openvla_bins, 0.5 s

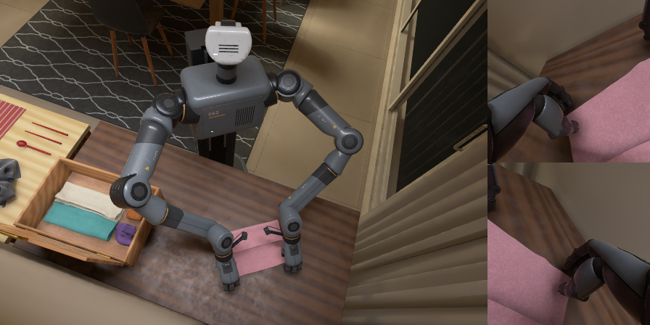R -49 438 1178, -7 47 88, 27 86 -43, 30, tips 17 24 124, 26 70 124, 6 70 124, -15 70 121. L 168 395 1222, -8 46 88, -26 -86 43, 30, tips 16 -23 123, 26 -70 124, 6 -70 124, -15 -71 121. Base. Camera 2074, 8 -45 -89

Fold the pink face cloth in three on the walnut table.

127 131 134 128 128 128 79 128 129 128 128 127 128 128 127 128 128 127 128 128 131 133 127 129 128 78 129 127 128 128 128 128 128 129 128 128 129 128 128 128 128
